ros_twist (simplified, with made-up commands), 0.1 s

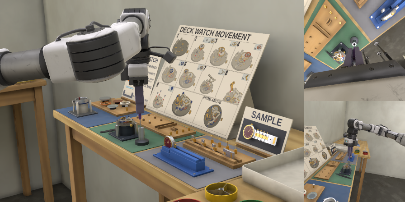R 676 102 940, -1 0 -100, -25 -97 0, 8. Base. Camera 369 -1132 1281, 26 93 -25, 96 -28 -5

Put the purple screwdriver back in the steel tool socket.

twist: {linear: {x: -0.001, y: 0.000, z: -0.011}, angular: {x: -0.03, y: -0.12, z: -0.05}}
gripper: {position: 0.000}
cmd_vel: {linear: {x: 0.000, y: 0.000}, angular: {z: 0.00}}
